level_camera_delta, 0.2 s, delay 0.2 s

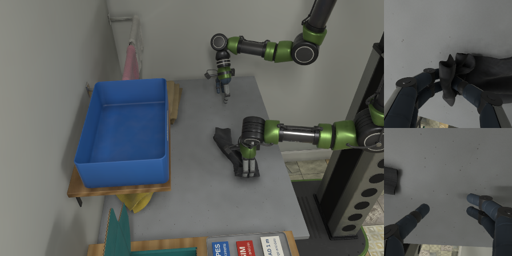R 114 909 1182, 0 100 0, -21 0 98, 60, tips 0 -39 145, 12 38 147, -12 37 146. L 173 954 768, 1 98 -22, -4 22 97, 0, tips 0 9 143, 12 -9 145, -12 -9 145. Base. Camera 1001, -2 68 73, 100 3 0

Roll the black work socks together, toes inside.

R500500500500500500501t500500500i500500499m500500500 L499493513465500499499t500482490i500514494m500515493
